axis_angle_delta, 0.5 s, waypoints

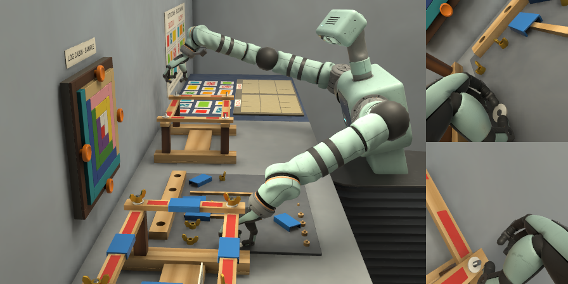R 758 -225 208, 0 0 -100, 94 35 0, 19, tips 14 18 91, 14 61 92, 5 37 62. L 492 617 6, 0 0 -100, -100 0 0, 9, tips 15 -23 91, 15 -54 92, 5 -37 57. Base. Camera 473 1627 625, 7 -94 -33, -100 -7 0

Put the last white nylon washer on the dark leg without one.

right position: 0.0 0.0 0.0; gripper: 1.9; index: 0.0 0.0 0.0; middle: 0.0 0.0 0.0
left position: 0.0 0.0 1.3; gripper: 0.0; thumb: 0.0 -0.2 -0.2; index: 0.1 0.3 -0.2; middle: 0.0 0.0 -0.2
